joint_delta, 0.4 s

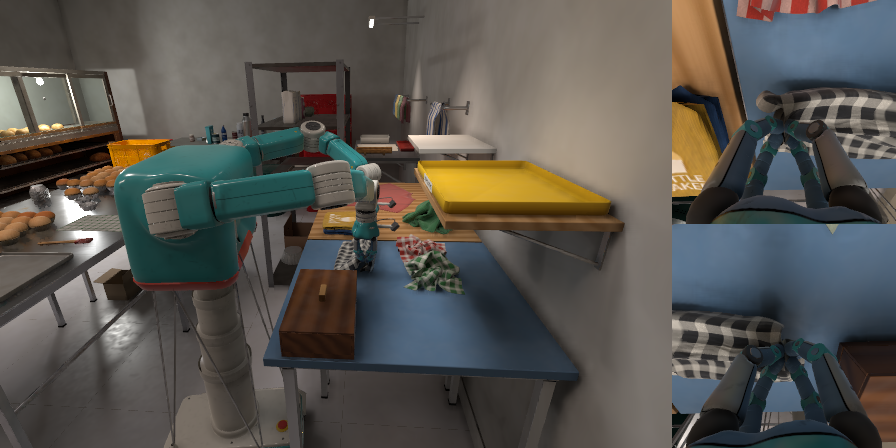R joints 99 18 -96 73 -76 70 36, 474 13 69, 0 0 -100, -82 -57 0, 1, tips 0 -6 123, 10 0 123, 0 8 123, -7 0 120. L joints 93 51 -99 89 -79 67 -3, 513 219 68, 0 0 -100, 57 -82 0, 2, tips 0 7 123, 8 0 122, 0 -8 123, -8 0 123. Torso joints 408. Base. Camera 327 -928 567, 6 92 -38, 100 -7 -2

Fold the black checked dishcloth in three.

R545527511582502511563499t500530474i462500462m500462461r531500469 L535557509591498512545498t500470475i464500463m500538461r540500461 B500500500
